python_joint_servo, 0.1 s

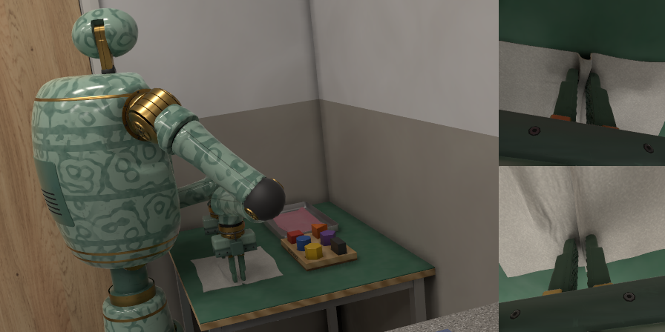R joints 34 50 -85 125 64 -96 39, 229 -189 13, 0 0 -100, 93 -36 0, 11. L joints 11 -5 -46 95 48 -130 156, 302 -13 13, 0 0 -100, 89 -46 0, 11. Torso joints 407. Base. Camera -538 -1502 656, 53 82 -22, 82 -56 -12
right.servo_j([0.598, 0.867, -1.479, 2.189, 1.112, -1.671, 0.682])
right.gripper.move(0.011)
left.servo_j([0.194, -0.090, -0.798, 1.655, 0.844, -2.270, 2.726])
left.gripper.move(0.011)
torso.move(0.407)
base.move(0.000, 0.000, 0.000)

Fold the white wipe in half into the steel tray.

right.servo_j([0.594, 0.867, -1.480, 2.178, 1.102, -1.658, 0.671])
right.gripper.move(0.006)
left.servo_j([0.197, -0.084, -0.805, 1.645, 0.838, -2.249, 2.718])
left.gripper.move(0.006)
